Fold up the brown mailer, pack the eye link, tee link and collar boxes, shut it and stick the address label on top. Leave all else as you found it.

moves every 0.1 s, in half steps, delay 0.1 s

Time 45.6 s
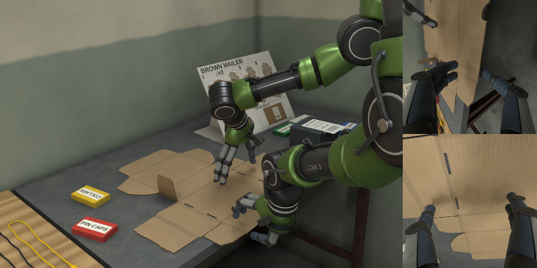C522 R523638510494600506431500428126t500425645i512574647m488574646e589542478 L521639451457563564547576456043t500531645i512470647m488470647e563543356

R502530500 L496460515
R504520499 L502442516
L502436526498500500500
R506518499501500498500 L488436536495500497500
Rt500501501i500498501 L474440545492500492500
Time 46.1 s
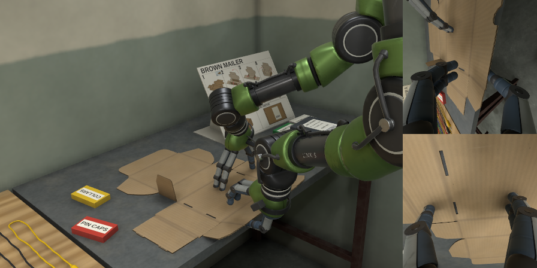C522 R522639510493600505431499427126t500424645i512575646m488574646e587542478 L520631455457564564547576455048t500535646i512470647m488470647e563543356

L459448551491500488500t500494499
L450460557491500488500t500492499
Rt500502501 L445476561489500488500t500491499
Ri500498501 L443492561489500488500t500491499
L443508561488500486500t500491499
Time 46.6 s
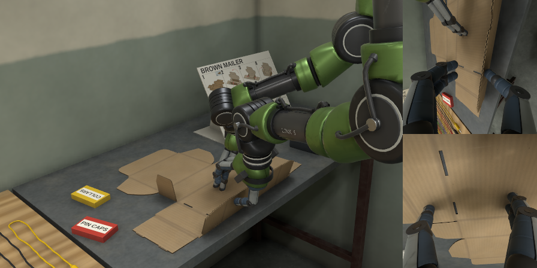C522 R522639510493600505431499427126t500424645i512575646m488574646e587542478 L512623464463572559553568450046t500534646i512470647m488470647e560546369

Rt500503501 L446518556489500488500
L460516540t500492499
hold
hold
Ri500497501 L497498503t500497500
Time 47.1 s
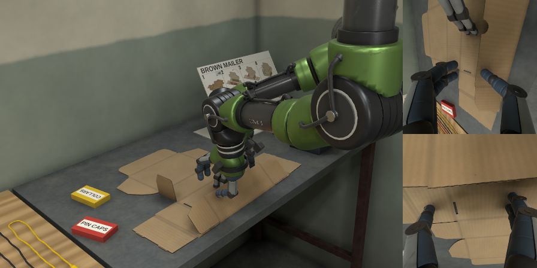C522 R522639510493600505431499427126t500424645i512575646m488574646e587542478 L504625472468578554557561446041t500528645i512470647m488470647e554548380

Ri500496502 L497480503t500498500
Rt500503502 L497460503500500500500t500499500
L497444503t500501500
Ri500496502 L499440496
L508448457500498500500t500502501
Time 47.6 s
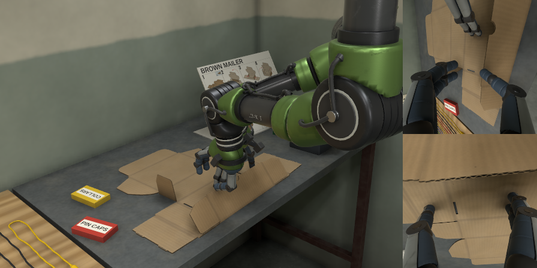C522 R522639510493600505431499427126t500424646i512575646m488574646e587542478 L504617472468578554557561446040t500528645i512470647m488470647e555548379

L516464414500496502500t500503501
Ri500495502 L523482390503496503500t500503500
Rt500504501 L523500390503496505500
L520516405503498505500
Ri500495502 L516530420503498505500
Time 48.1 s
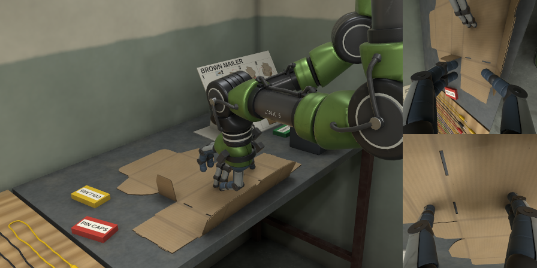C522 R522639510493600505431499428126t500424645i512575646m488574646e587542478 L507613454465576555557563448043t500531645i512470647m488470647e567544363

L506540439504498507500
L497546453504498509500
Ri500494502 L482548467505500511500
L470546478507500511500
L472532488504500509500
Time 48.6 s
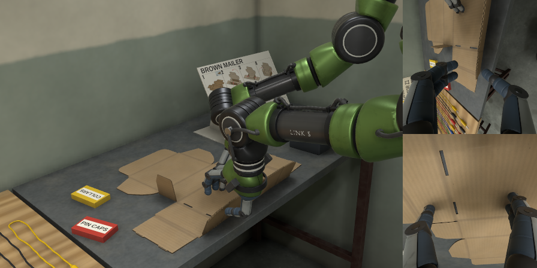C522 R522639510493600505431499427126t500424645i512575646m488574646e587542478 L507621443461572557554568450043t500531645i512470647m488470647e575542360

hold
Rt500505502i500493503 L496504501500500502500
hold
hold
L498500500
hold
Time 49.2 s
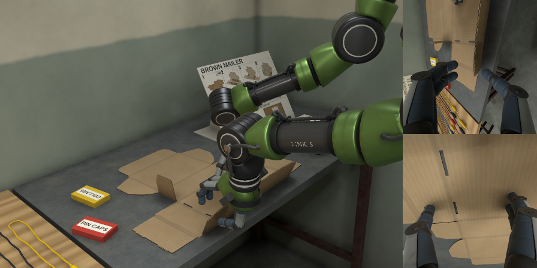C522 R522639510493600505431499427126t500425645i512575646m488574646e587542478 L504624441458570558552571452043t500531645i512470647m488470647e575542361

Ri500492503 L493510506
L486530512503500503500
L479544522
Rt500505502 L470546528503502503500
Rt500505503i500491504 L467532535499512506500
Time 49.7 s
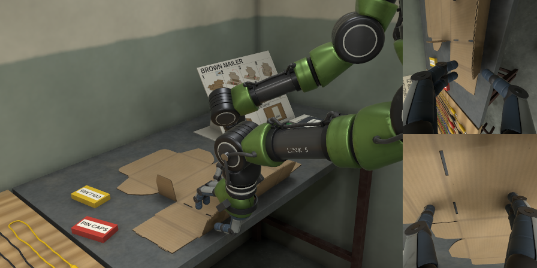C522 R522639510493600505431499427126t500424645i512575646m488574646e587542478 L501630444457568559550572453043t500531645i512470647m488470647e572544365

L468514539491532513500
Rt500506503 L477500541484552518500
L484492543480564521500
L490492542479568522500
Ri500491503 L492492543480570519500
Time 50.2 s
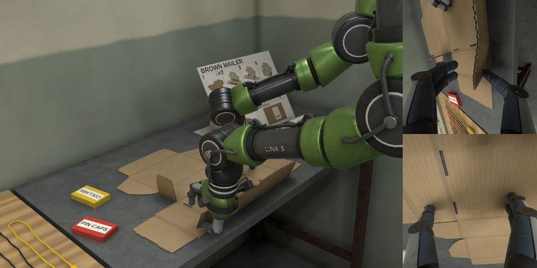C522 R522639510493600505431499427126t500425646i512575647m488574646e587542478 L497631452471570565521571433044t500531645i512470647m488470647e564546371

Rt500506502 L498492544481572517500
L504492542483572514500
L510492541485572514500
L515492537487574513500t500499501
Ri500490503 L524490538488574511500
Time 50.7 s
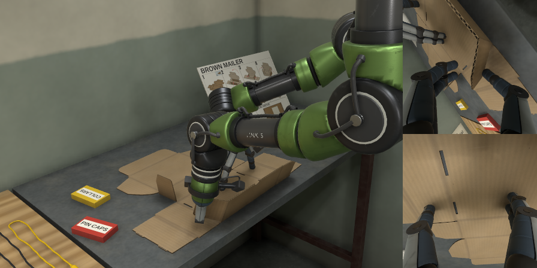C522 R522639510493600505431499427126t500424645i512575646m488574646e587542478 L499629462501577564469561427044t500532646i512470647m488470647e558547378

L532490540490574511500
L542490539491568506500t500499500
Rt500507502 L552492537495560503500
L558494529498546500500
L563496524497530497500t500499499
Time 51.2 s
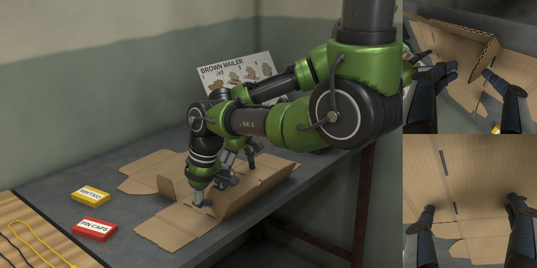C522 R522639510493600505431499427126t500425645i512575646m488574646e587542478 L509627469525581554437556446044t500532646i512470647m488470647e554548381

Ri500489504 L565502515496516493500
Rt500507503 L565508505494506491500
L553512499494502491500
Ri500488504 L534508496t500499500
L514486499
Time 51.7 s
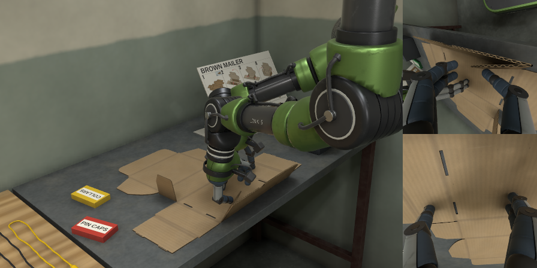C522 R522639510493600505431499427126t500425645i512575646m488574646e587542478 L520629470531581550437557446044t500531645i512470647m488470647e554548380

L504454499
L500426502
Rt500507504i500488505 L500410502
L485416496498500500500
Rt500508504i500487505 L455436482497500503500
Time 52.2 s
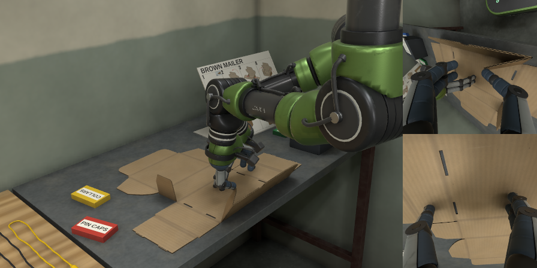C522 R522639510493600505431499427126t500424646i512574647m488574646e587542478 L519613469531581549437556446043t500530645i512470647m488470647e556547377

Rt500508503 L425462469495500505500
L409486462493502506500t500501500
L401506458491502506500
L394526454487502505500
L387544449487500505500
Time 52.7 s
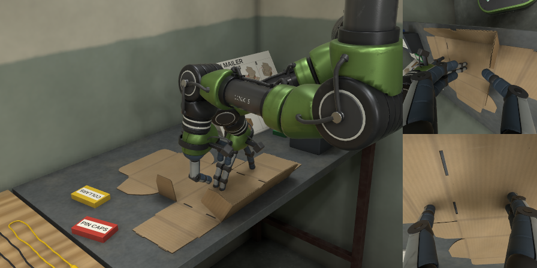C522 R522639510493600505431499427126t500425646i512575647m488574646e587542478 L502612461528585545435552444044t500531645i512470647m488470647e554548382

Rt500508502 L382556448487498505500
Ri500487504 L382566446487498505500
L382570448489496505500
L390570453489496505500
Rt500508503i500486504 L403564458491496504500
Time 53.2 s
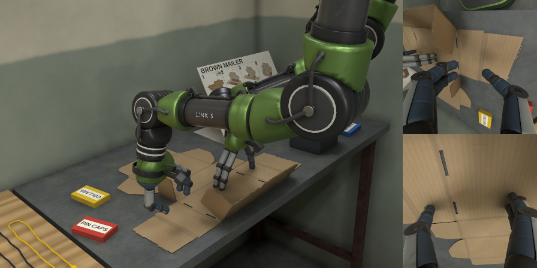C522 R522639510493600505431499427126t500425645i512575646m488574646e587542478 L477625450526589538435545439044t500531645i512470647m488470647e542547391

L431548469
L461528483497498505500
Rt500508504i500486505
hold
Ri500486505
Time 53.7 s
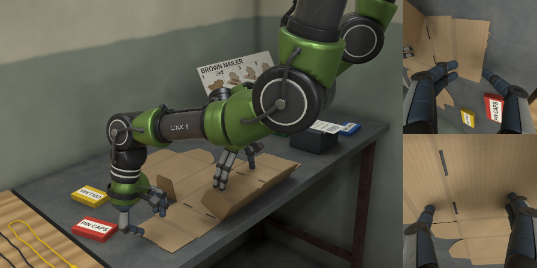C522 R522639510493600505431499427126t500424645i512575646m488574646e587542478 L467631446523590536435542437044t500531645i512470647m488470647e535546394

hold
Rt500509503i500485505
hold
L501500504
L499500504
hold
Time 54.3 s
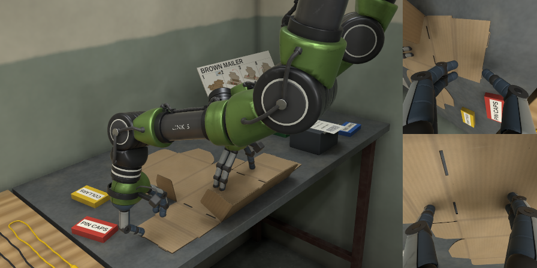C522 R522639510493600505431499427126t500425645i512575646m488574646e587542478 L467631446523590536435542437044t500531645i512470647m488470647e535546394

hold
Rt500509504
Ri500484505
L502502500
L502516501
L505530503
L503530505
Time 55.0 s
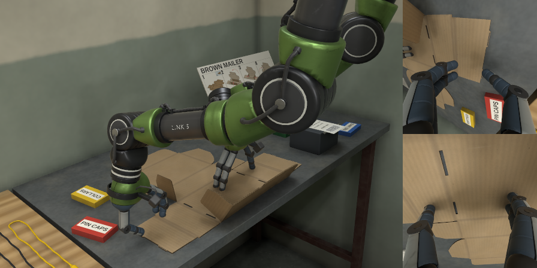C522 R522639510493600505431499427126t500425646i512574646m488574646e587542478 L467633446523590536435542437044t500531645i512470647m488470647e535546395

L505522505
L508510508
L511504512
L516502515
Rt500510503i500484506 L515502513
